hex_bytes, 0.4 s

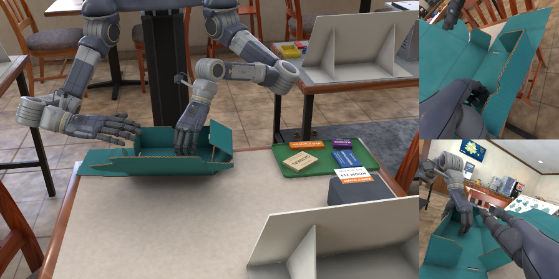R -277 585 1017, 55 82 16, 82 -49 -29, 35, tips 69 92 82, 26 137 104, 4 147 109, -16 134 108, -38 115 94. L -84 653 1099, 3 100 4, 57 -5 82, 78, tips 15 1 125, 20 -93 125, 4 -90 125, -12 -86 122, -27 -86 110. Base. Camera 1428, -2 50 87, 100 4 0

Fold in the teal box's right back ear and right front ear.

7CD7BE8807F67F2817AFB7EE8008038088387BB7FF83F7CA7F484C7B27FD8107E8800800800800800800372800800800800800800800800800800800800800800800800800800
